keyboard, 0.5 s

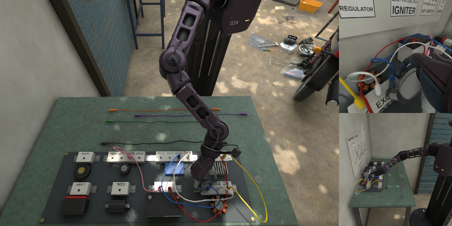R 126 595 101, 29 80 -52, -86 -2 -50, 9, tips 16 24 90, 15 55 92, 5 37 55, -8 35 48, -18 34 44. Base. Camera 636, 0 83 56, 100 0 0

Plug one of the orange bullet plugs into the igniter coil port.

> d25 r58 w81 i2 q13 j2 thumb 0 1 0 middle 0 0 4 ring 0 -1 4 little 1 -2 4
